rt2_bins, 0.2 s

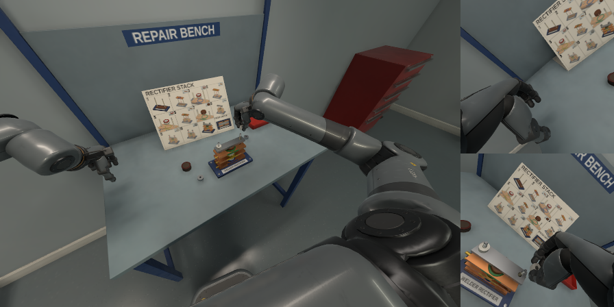R 609 -254 194, 1 0 -100, 98 21 1, 13, tips 17 32 123, 25 60 125, 6 62 124, -13 42 57. L 559 247 172, 1 -1 -100, -99 -13 -1, 53, tips 17 -11 123, 27 -81 125, 6 -81 124, -13 -40 66. Base. Head -20 47. Camera 125 -27 594, 64 -23 -73, -34 -94 0

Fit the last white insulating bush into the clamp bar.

0 127 133 128 128 128 128 255 128 128 128 128 128 128 128 128 128 128 128 128 128 128 128 128 128 128 113 128 128 128 128 128 128 128 128 128 128 128 128 128 128 128 128 128
